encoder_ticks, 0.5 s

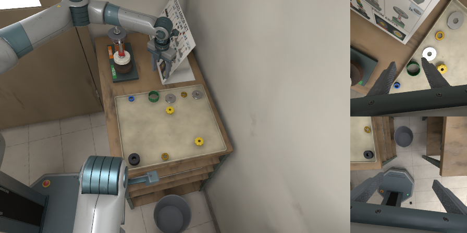R joints 99 34 -80 116 -77 100 -96, 507 -125 342, 0 0 -100, 0 -100 0, 128. L joints 78 59 -82 76 84 -87 68, 647 526 141, 0 0 -100, 78 -63 0, 67. Torso joints 777. Base. Camera 589 -253 1020, 11 51 -85, 99 -7 8
3171,2433,1143,3373,1176,3189,961,128,2936,2722,1117,2918,3009,1063,2824,67,777,0,0,2048

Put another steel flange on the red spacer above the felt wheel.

3172,2433,1143,3375,1177,3189,963,128,2889,2597,1115,2810,2980,1118,2825,67,777,0,0,2048
